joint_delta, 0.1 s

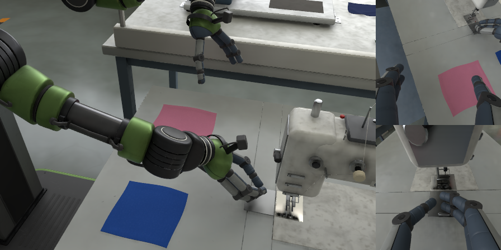R joints -1 24 49 66 -48 31, 756 -130 31, 78 6 -63, 7 -100 0, 7, tips 0 -12 145, 12 11 146, -12 11 146. L joints 6 15 90 53 -102 58, 618 151 140, 44 -27 -86, -46 -89 5, 126, tips 0 75 145, 12 -74 147, -12 -74 147. Torso joints 671. Camera 732 -645 611, -18 75 -64, 97 24 1

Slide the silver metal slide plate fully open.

R500519450526511462501t500500500i500501500m500501500 L500500499500500500500
